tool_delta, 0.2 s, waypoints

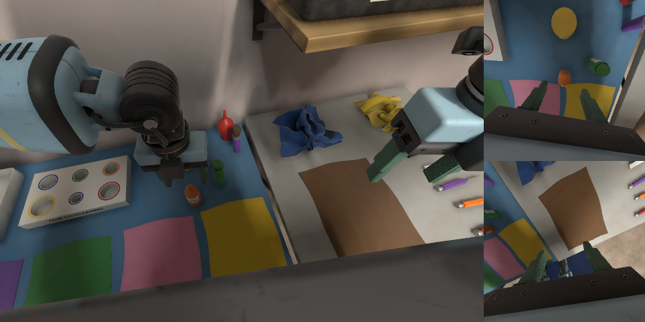R 222 245 148, 0 100 2, 100 0 -1, 70. L -117 386 216, -1 100 0, 100 1 10, 63. Base. Head -8 56. Camera 478, 0 83 56, 100 0 0

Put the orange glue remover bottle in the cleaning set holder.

R500500500 L500500502500500500497 B500500500 E500500
